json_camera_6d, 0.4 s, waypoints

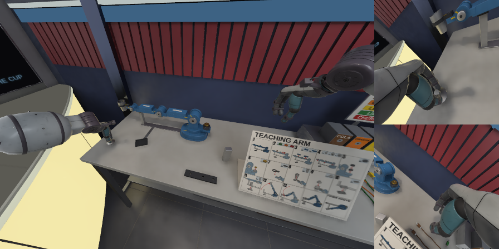R 411 -41 544, 0 78 63, 7 -63 77, 37, tips 21 29 153, 30 86 154, 5 87 154. L -516 94 828, 0 78 63, 50 54 -67, 14, tips 21 -38 153, 30 -73 155, 6 -71 155. Base. Head 3 39. Camera 1481, 0 -78 -63
{"right": {"position": [0.411, -0.041, 0.544], "rotation": [-0.998, -0.042, 0.051, 0.066, -0.629, 0.775], "gripper": 0.037, "thumb": [0.021, 0.029, 0.153], "index": [0.030, 0.086, 0.154], "middle": [0.005, 0.087, 0.154]}, "left": {"position": [-0.516, 0.094, 0.828], "rotation": [0.865, -0.315, 0.390, 0.501, 0.543, -0.674], "gripper": 0.014, "thumb": [0.021, -0.038, 0.153], "index": [0.030, -0.073, 0.155], "middle": [0.006, -0.071, 0.155]}, "base": [0.000, 0.000, 0.000], "head": [0.053, 0.681]}

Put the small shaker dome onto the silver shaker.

{"right": {"position": [0.411, -0.041, 0.544], "rotation": [-0.998, -0.042, 0.051, 0.066, -0.629, 0.775], "gripper": 0.037, "thumb": [0.021, 0.029, 0.153], "index": [0.030, 0.086, 0.154], "middle": [0.005, 0.087, 0.154]}, "left": {"position": [-0.516, 0.094, 0.828], "rotation": [0.865, -0.315, 0.390, 0.501, 0.542, -0.674], "gripper": 0.009, "thumb": [0.022, -0.042, 0.153], "index": [0.030, -0.071, 0.154], "middle": [0.006, -0.068, 0.154]}, "base": [0.000, 0.000, 0.000], "head": [0.053, 0.681]}
